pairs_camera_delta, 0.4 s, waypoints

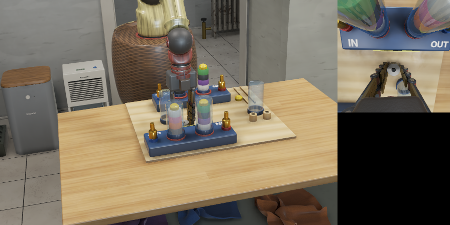R 48 27 1622, 5 90 43, -96 16 -23, 38. Base. Camera 769, -6 -90 -44

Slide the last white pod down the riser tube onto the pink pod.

position x=-7 y=-132 z=-23 rotation rx=+0.0 ry=+0.0 rz=-0.1 grip=-3 | base forward=+0 left=+0 turn_left=+0.0
